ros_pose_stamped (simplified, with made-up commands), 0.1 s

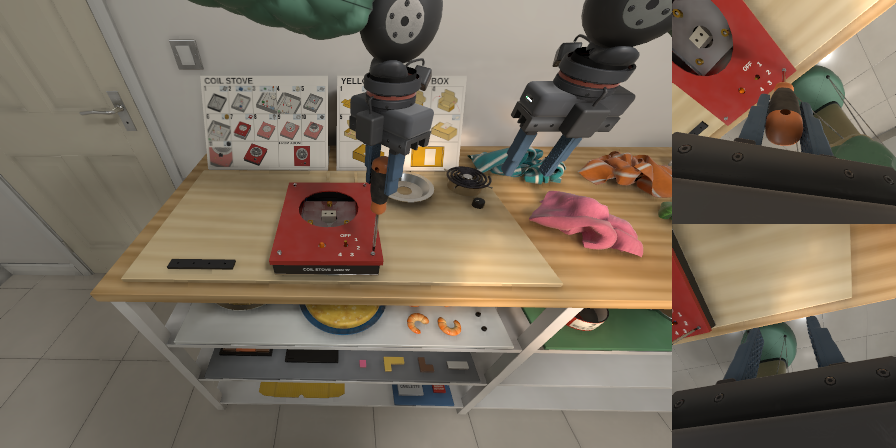R 528 -301 264, 14 0 -99, 0 -100 0, 50. L 515 -68 246, 2 -2 -100, -79 -62 0, 33. Base. Camera 145 -2 476, 75 1 -66, 2 -100 0
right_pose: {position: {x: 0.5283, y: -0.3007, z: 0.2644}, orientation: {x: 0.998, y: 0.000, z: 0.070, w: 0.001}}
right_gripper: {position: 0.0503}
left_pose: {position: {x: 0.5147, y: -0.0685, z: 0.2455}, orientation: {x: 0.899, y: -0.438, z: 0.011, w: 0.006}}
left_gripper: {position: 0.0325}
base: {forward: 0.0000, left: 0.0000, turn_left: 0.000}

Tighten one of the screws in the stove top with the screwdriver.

right_pose: {position: {x: 0.5279, y: -0.3006, z: 0.2643}, orientation: {x: 0.998, y: 0.001, z: 0.070, w: 0.001}}
left_pose: {position: {x: 0.5145, y: -0.0691, z: 0.2457}, orientation: {x: 0.982, y: -0.191, z: 0.012, w: 0.002}}
left_gripper: {position: 0.0228}
base: {forward: -0.0001, left: -0.0001, turn_left: 0.000}
